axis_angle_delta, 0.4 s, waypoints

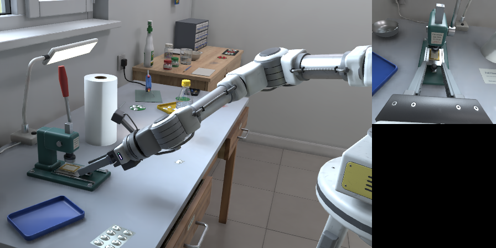R 623 328 39, 77 32 -55, 38 -92 0, 38. Camera -103 848 494, 59 -72 -35, -75 -65 7

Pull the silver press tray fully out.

position: 0.1 0.0 -0.1; gripper: 0.9
